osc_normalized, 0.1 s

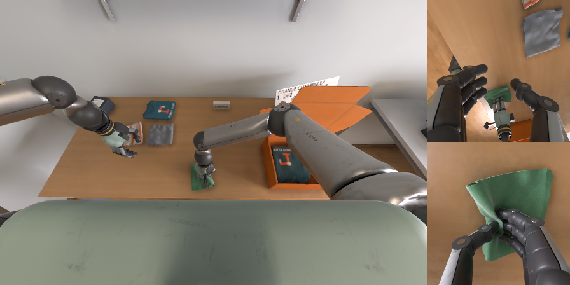R 362 45 848, -1 0 -100, -14 99 0, 2, tips 0 -8 143, 23 5 145, 0 12 148, -23 5 145. L 414 351 1073, 8 -9 -99, 94 -33 11, 39, tips 0 29 145, 23 -27 147, 0 -27 147, -23 -27 147. Base. Head 0 60. Camera 121 3 1620, 49 0 -87, 0 -100 0

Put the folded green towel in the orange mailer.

[-0.001, -0.006, -0.014, 0.000, 0.000, 0.000, 1.00, 0.000, 0.000, 0.000, 0.000, 0.000, 0.000, 0.000, 0.000, 0.000, 0.000, 0.000, 0.000, 0.000, 0.000, 0.000, 0.000, 0.000, 0.000, 0.38, 0.000, 0.000, 0.000, 0.000, 0.000, 0.000, 0.000, 0.000, 0.000, 0.000, 0.000, 0.000, 0.000, 0.000, 0.000, 0.000, 0.000]
